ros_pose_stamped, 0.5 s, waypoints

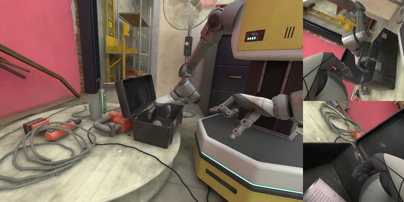R 336 -364 272, -2 -25 -97, 84 -53 12, 85, tips 10 0 134, 25 101 136, 7 102 135, -11 102 131. L 349 2 391, 40 -53 -75, 30 85 -44, 73, tips 9 10 133, 16 -111 135, 6 -47 81, -11 -43 71. Camera 808 226 579, -56 -79 -27, -82 57 4
right_pose: {position: {x: 0.3356, y: -0.3639, z: 0.2720}, orientation: {x: 0.871, y: 0.475, z: -0.071, w: 0.107}}
right_gripper: {position: 0.0851}
right_thumb: {thumb_x: 0.0103, thumb_y: 0.0000, thumb_z: 0.1338}
right_index: {index_x: 0.0250, index_y: 0.1010, index_z: 0.1357}
right_middle: {middle_x: 0.0066, middle_y: 0.1017, middle_z: 0.1354}
right_ring: {ring_x: -0.0114, ring_y: 0.1021, ring_z: 0.1311}
left_pose: {position: {x: 0.3493, y: 0.0022, z: 0.3912}, orientation: {x: 0.093, y: 0.930, z: -0.262, w: 0.239}}
left_gripper: {position: 0.0728}
left_thumb: {thumb_x: 0.0088, thumb_y: 0.0099, thumb_z: 0.1330}
left_index: {index_x: 0.0161, index_y: -0.1112, index_z: 0.1346}
left_middle: {middle_x: 0.0065, middle_y: -0.0470, middle_z: 0.0807}
left_ring: {ring_x: -0.0110, ring_y: -0.0433, ring_z: 0.0712}

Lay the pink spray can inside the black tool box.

right_pose: {position: {x: 0.3783, y: -0.3379, z: 0.3616}, orientation: {x: 0.870, y: 0.475, z: -0.072, w: 0.108}}
right_gripper: {position: 0.0857}
right_thumb: {thumb_x: 0.0102, thumb_y: 0.0000, thumb_z: 0.1333}
right_index: {index_x: 0.0250, index_y: 0.1012, index_z: 0.1357}
right_middle: {middle_x: 0.0066, middle_y: 0.1021, middle_z: 0.1354}
right_ring: {ring_x: -0.0113, ring_y: 0.1020, ring_z: 0.1308}
left_pose: {position: {x: 0.3492, y: 0.0025, z: 0.3914}, orientation: {x: 0.094, y: 0.930, z: -0.262, w: 0.239}}
left_gripper: {position: 0.0723}
left_thumb: {thumb_x: 0.0090, thumb_y: 0.0101, thumb_z: 0.1334}
left_index: {index_x: 0.0168, index_y: -0.1115, index_z: 0.1346}
left_middle: {middle_x: 0.0065, middle_y: -0.0470, middle_z: 0.0806}
